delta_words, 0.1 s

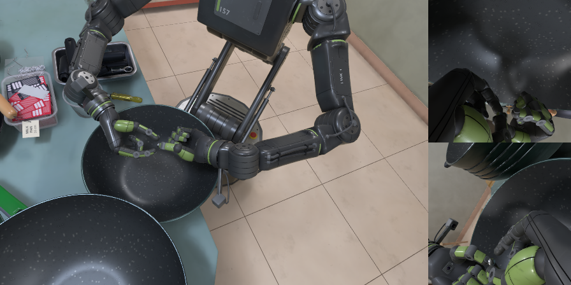R -57 603 366, 99 10 -8, -12 43 -90, 8, tips 15 30 124, 15 63 125, 6 44 74, -9 40 66, -21 39 60. L -44 602 370, -99 -6 15, -3 -82 -57, 0, tips 18 -37 106, 19 -54 108, 7 -44 66, -10 -42 59, -22 -40 53. Camera 750, 13 83 54, 99 -16 0

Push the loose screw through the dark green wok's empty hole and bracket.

R right 4 open 1t500500500i500501500m500500500l500500500 L right 0t500498499i501504498m500500500r500500500l501500501
